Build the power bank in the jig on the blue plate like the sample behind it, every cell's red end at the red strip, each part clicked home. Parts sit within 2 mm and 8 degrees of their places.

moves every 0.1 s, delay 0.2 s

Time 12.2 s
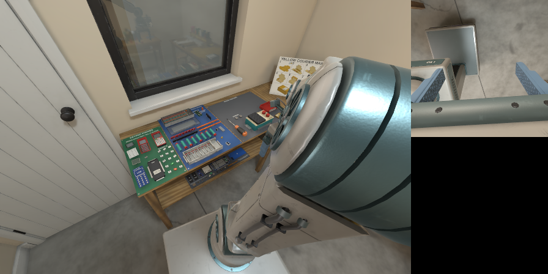C546 R566613340500600500593500536110e528521268

hold
B505500502
B516500506
B532500513
B547501519
B556501522
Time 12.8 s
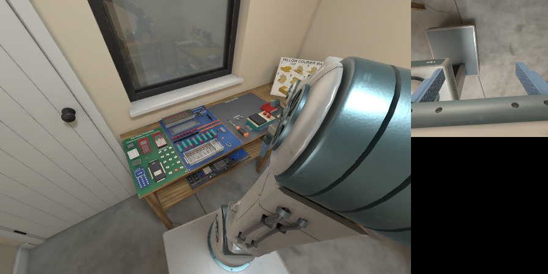C546 R566613340500600500593500536110e527521268

B558501522
B554501520
B545501518
B532501512
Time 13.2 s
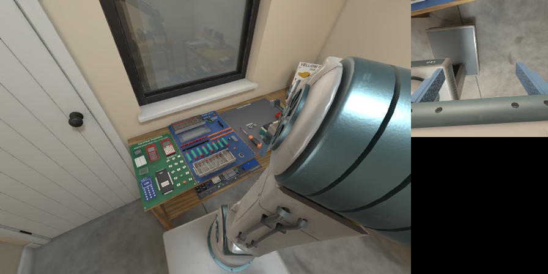C546 R566613340500600500593500536110e528521267

B516500505
hold
hold
hold
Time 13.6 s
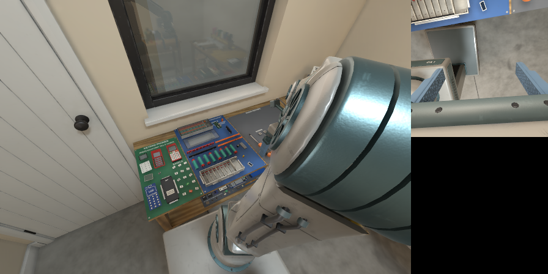C546 R566613340500600500593500536110e528521268

hold
hold
hold
R500501500
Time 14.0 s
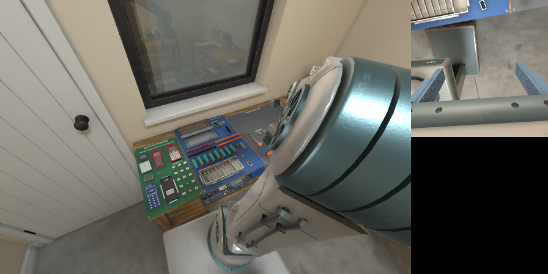C546 R566613340500600500593500536110e528521268

R500506500e500506500
R500513500e500513500
R500520500e500520500
R500525500e500522501
R500527500e500522502
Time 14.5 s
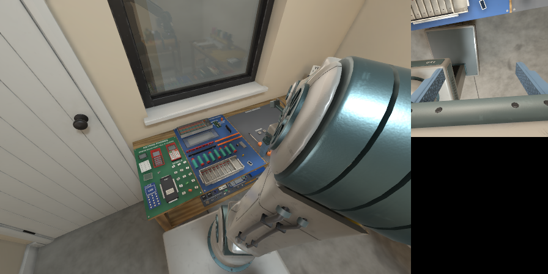C546 R566614340500600500593500536110e528522268

R500524500e500521501
R500521500e500521500
R500521500e500521500
R500520500e500521500
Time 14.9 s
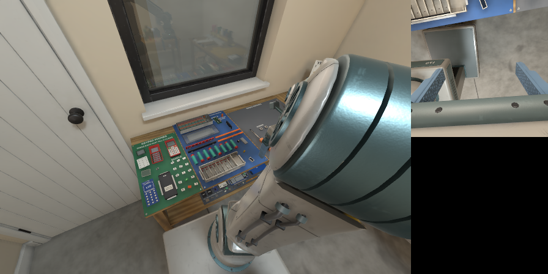C546 R566615340500600500593500536110e528522268

R500519500e500521499
R500520500e500521499
R500521500e500521500
R500520500e500521499
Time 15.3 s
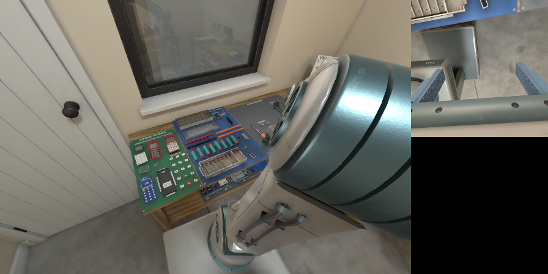C546 R566615340500600500593500536110e528522268

R500514500e500522497
R500506500
hold
hold
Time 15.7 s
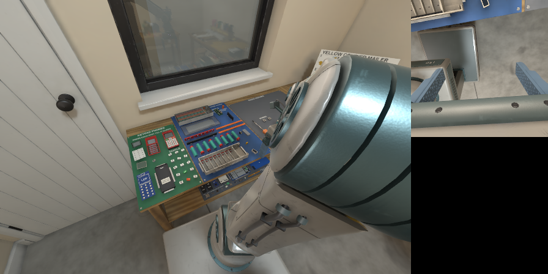C546 R566613340500600500593500536110e528522267

hold
hold
R495502503500503500460
R488503507500507500460
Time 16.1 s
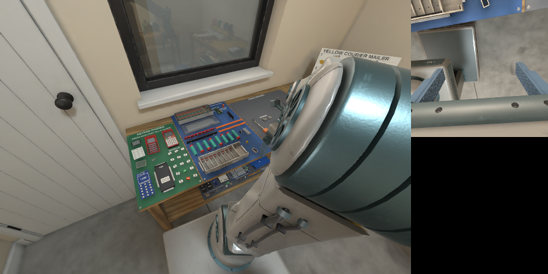C546 R566613340500600500593500536110e528521267

R476506514500510500460
R465507520500513500460
R458509524500518500462
R456510525500522500500
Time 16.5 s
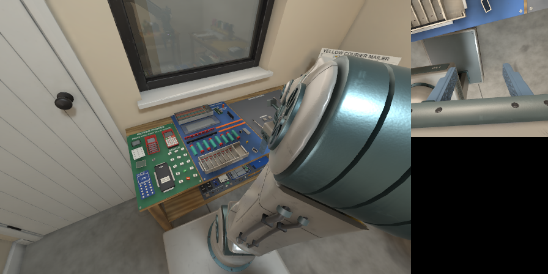C546 R559615344500600500597500526056e527521270

R455511525500525500500
R455511526500527500500
R455511526501528500500
R455511526501529501500
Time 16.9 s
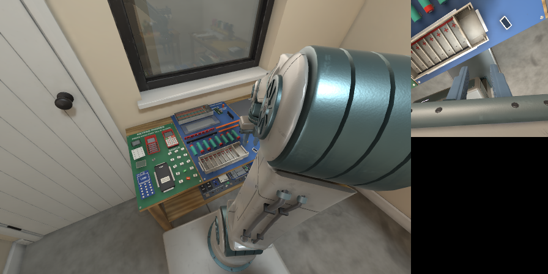C546 R539620355501600500599499489032e525521278

R455512525500530501500
R455512526500530501500
R455513526500529500500
R455513525501528500500
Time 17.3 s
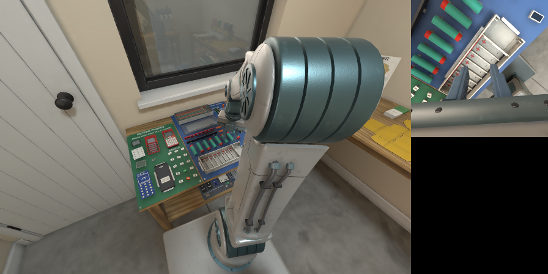C546 R522624365500600499589499454032e522522290

R455514525501527500500
R456515525501525501500
R459516524500520501500
R464517521500516500500
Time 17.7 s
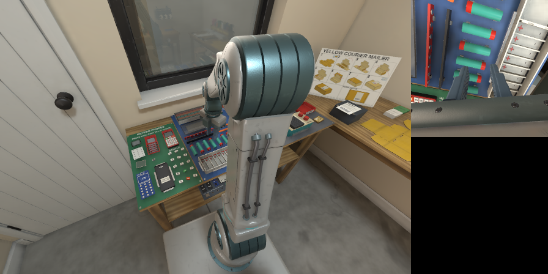C546 R503630375500600500564500423032e516525303

R475515514500512500500
R487513507501509500500
R496509503
R499505501
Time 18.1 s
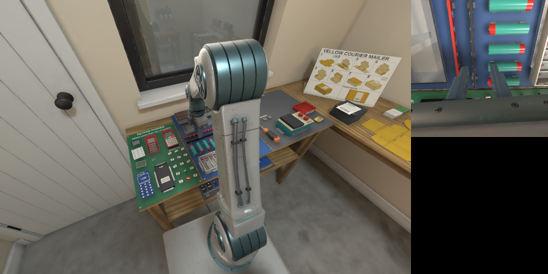C546 R491636382500600499546499411032e510529312

R501502500
hold
hold
R500500500
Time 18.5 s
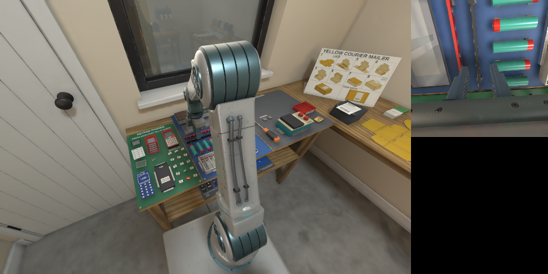C546 R490638383500600500544500410032e509529313

R500501500500500500484
R499507502
R499512503500499501500
R499514502500500501500
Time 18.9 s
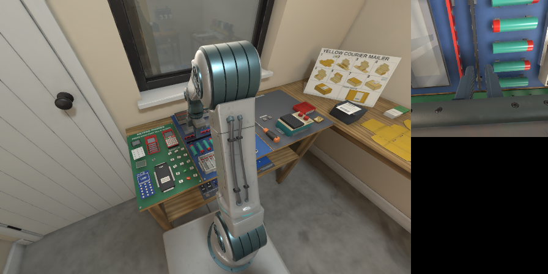C546 R490639383500600500544500410016e509530313

R500511500500502500500
R500509500
R500506500
hold
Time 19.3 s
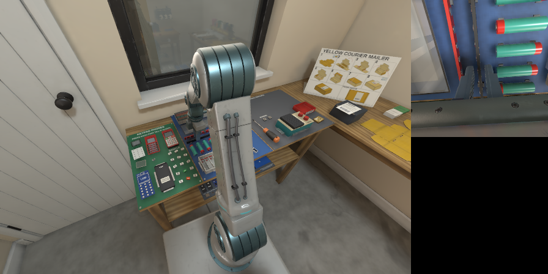C546 R490644384500600500543500410016e508531316

hold
R500500501500500500484
hold
R500500500
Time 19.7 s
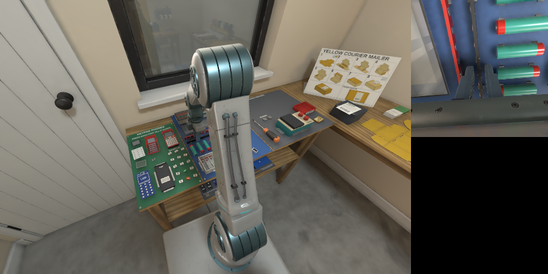C546 R490645384500600500543500410008e508531317

hold
R500499500
R500496500
R501491499
R504483493
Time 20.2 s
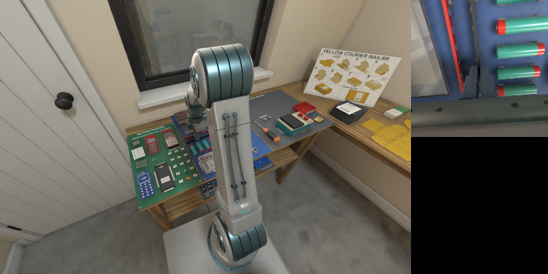C546 R490644384500600500543500410003e508531316

R509476486
R517476473500500499500
R523480462
R526487456501500499500
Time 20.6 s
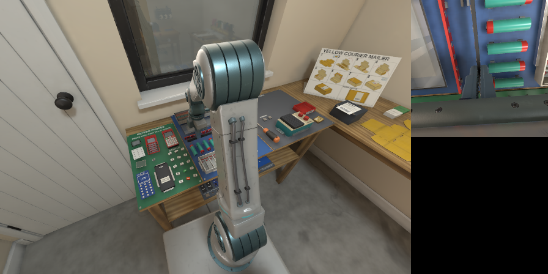C546 R494636378500600500543500410003e511527307

R528492454501500498500
R529497454500500497500
R528500455500500497500
R527503457
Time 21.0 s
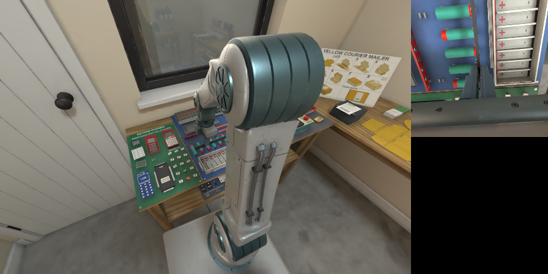C546 R505632359503600502543501410003e519522288

R524505460
R517508472
R509509485
R503507495
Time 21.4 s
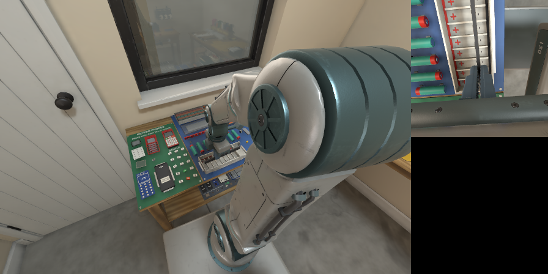C546 R514634344504600502543501410003e525521274

R501504499
R500502500
hold
hold
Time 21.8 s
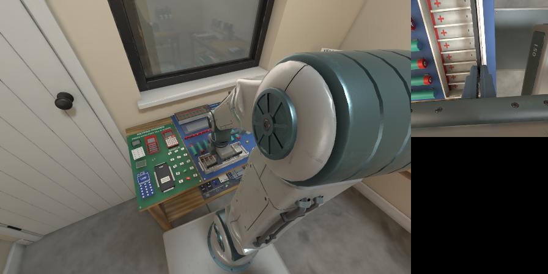C546 R515636342504600502543500410003e525521274

hold
R499502500500500499500
R498503500
R499506499
R500507499
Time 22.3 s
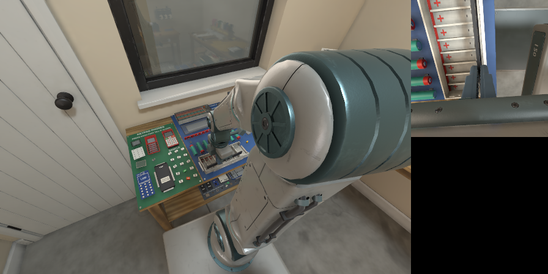C546 R515637342505600502543500410003e525521275

R500506498
R499503498
R499502498
R499501499
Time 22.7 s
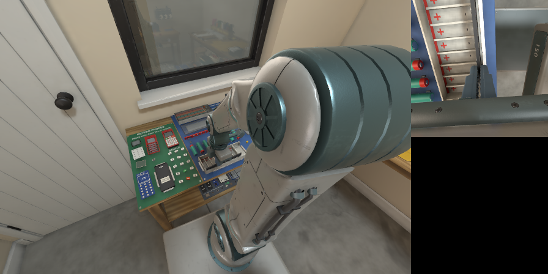C546 R515639341505600502543499410003e524521277

R499502500500500501500
R499503500499500502500
R500504500498500503500
R500503501499500503500
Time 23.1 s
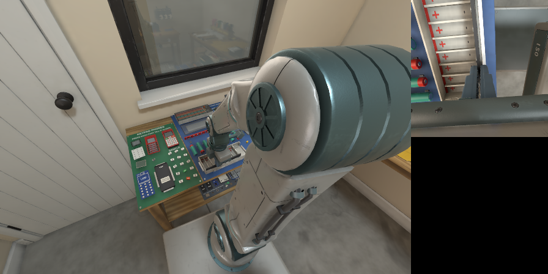C546 R514640341504600501543500410003e524521277

hold
R501500500500500501500
hold
R500500500
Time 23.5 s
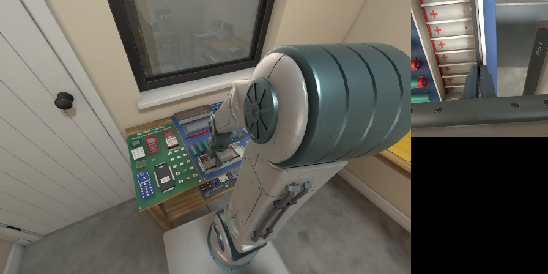C546 R514641341501600500543500410003e524521278

R500500500500500500510
hold
R500500500
hold
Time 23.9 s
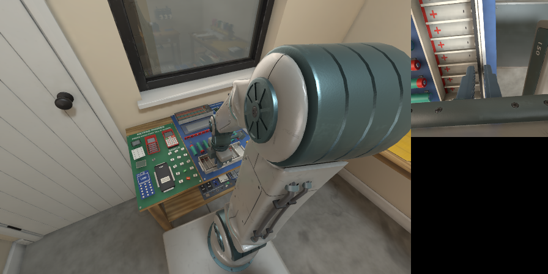C546 R514641341501600500543500410013e524521278

R501500500
R507499499
R513498499
R517500502
R518502506
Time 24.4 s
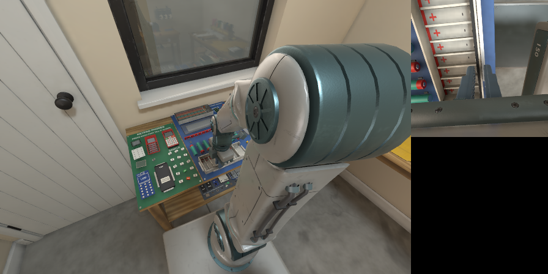C546 R517640341500600500543500410013e525521278

R512505506
R505506503
R500506500
R500505500
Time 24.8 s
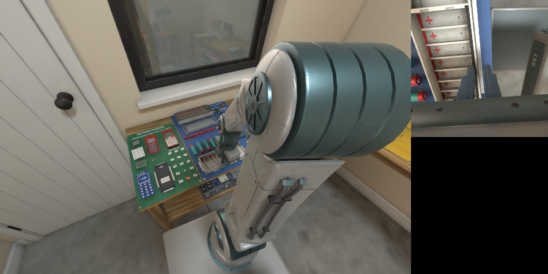C546 R522642343500600500543500410013e524521280

R500505500
R500505500
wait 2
R500496500
R499487501
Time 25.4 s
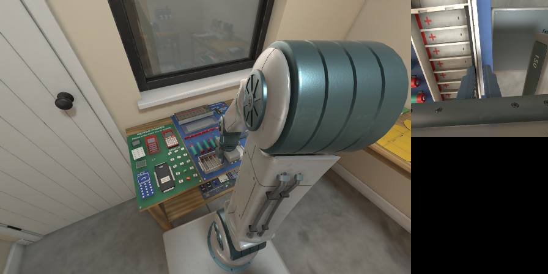C546 R522643343500600501543500410013e524521281

R493482509
R486483519500500500519
R478488530
R472491537
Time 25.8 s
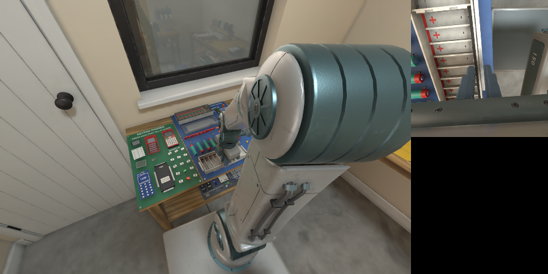C546 R520638345500600500543500410013e524521280

R470494541
R469496542
R469498541
R469500541501499501500
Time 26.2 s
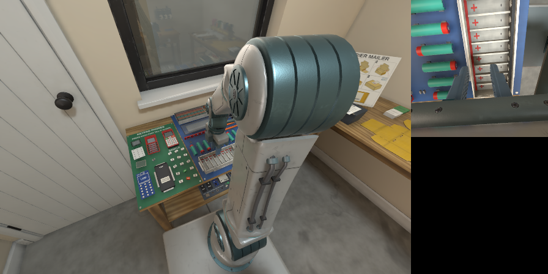C546 R509634361501600500543500410032e518523293

R470501541
R470501541
R471503540500500500500
R474505536
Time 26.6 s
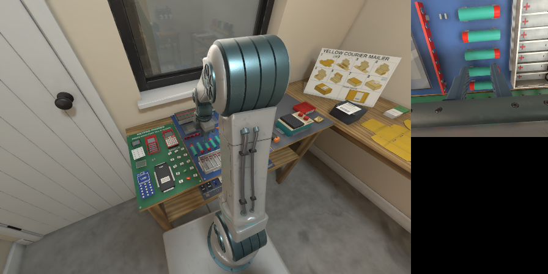C546 R496634378500600500544500410032e511527308

R482507524
R490508513
R497506505
R499505502
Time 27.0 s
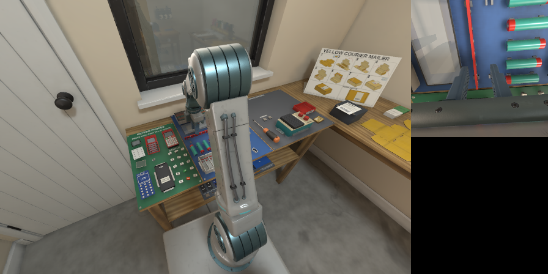C546 R487636390500600500544500410032e506532317

hold
hold
hold
R501506499500499500484
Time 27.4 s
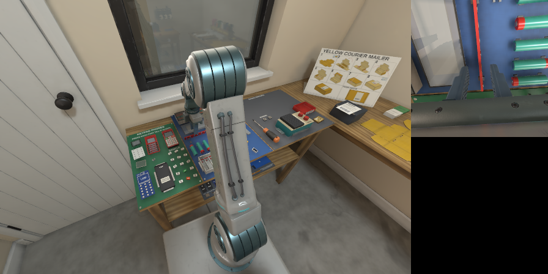C546 R486638391500600500544500410032e506533318

R501512499500498500500
R501515500500500500500
R500512500500502500500
R500509500
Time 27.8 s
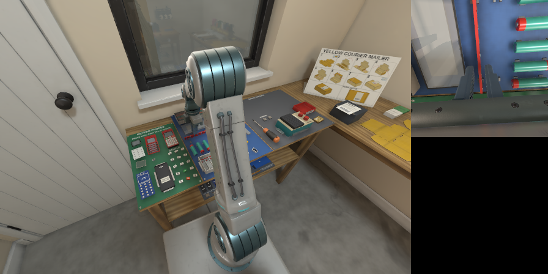C546 R486641391500600500545500411016e505534320

R500505500
hold
R500501500
R500500500500500500484
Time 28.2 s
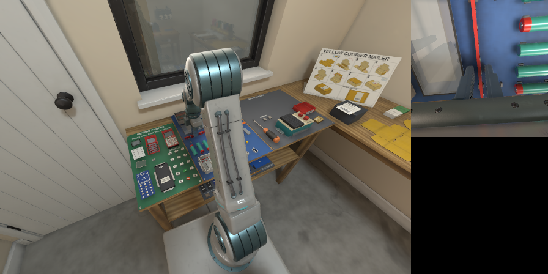C546 R486645391500600500543500410016e504535321

R500500500
hold
hold
hold
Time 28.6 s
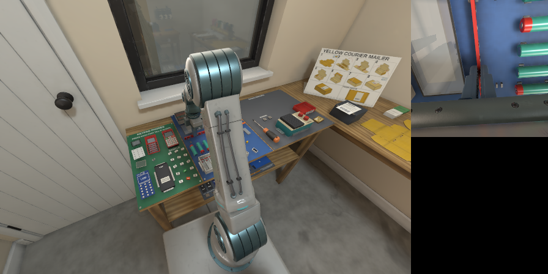C546 R486645391500600500543500410003e504535321

R500496500
R501491499
R504481494501500499500
R509474486
R518474471
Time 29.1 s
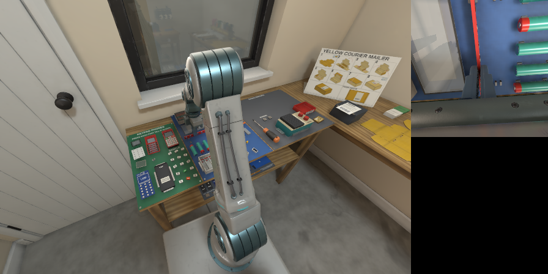C546 R487641390500600501543500410003e505533318

R525480460500500499500
R530487453501500497500
R530494452501500496500
R529501454
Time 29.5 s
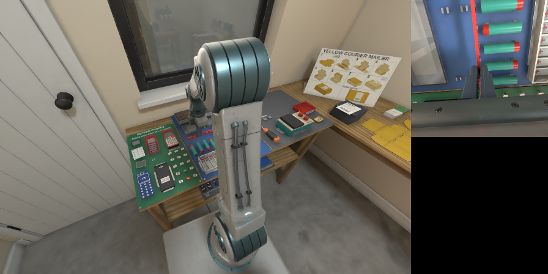C546 R496632376502600502543501410003e512525302

R526505459
R518508471
R510509484
R504508494
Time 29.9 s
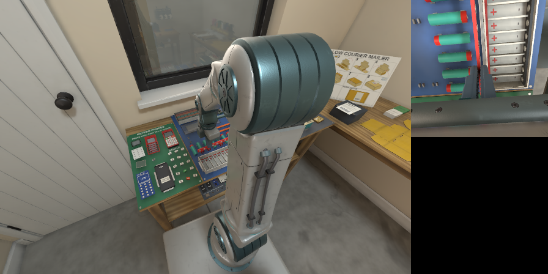C546 R506633359504600503543501410003e519522289

R501505499
hold
hold
R500500500
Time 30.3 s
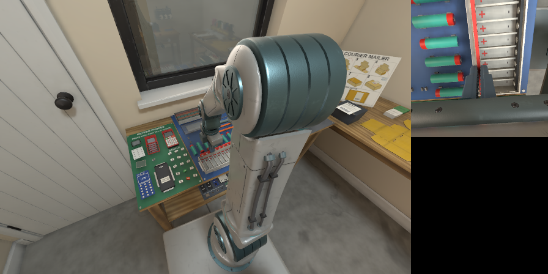C546 R507636357505600502543500410003e519522289

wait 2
R500502500500501499500
R499504500499501499500
R499506500
R499507501
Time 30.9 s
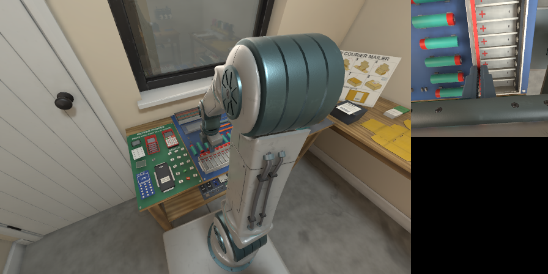C546 R507637357505600502543500410003e519522290

R499506501
R498504501
R497502500
hold
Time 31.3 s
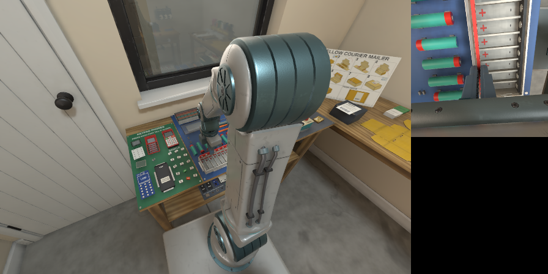C546 R507639358506600501543499410003e518522292

R499502500499500501500
R500503500499500503500
R500504500499500503500
R501503500499500503500
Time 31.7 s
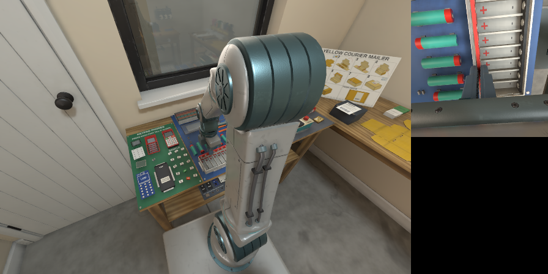C546 R506640358505600500543498410003e517523293

hold
hold
hold
R500500500500500500510
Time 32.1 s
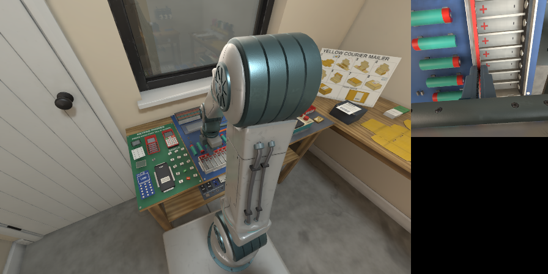C546 R506641358501600499543499410003e517523294

hold
hold
hold
R500500501
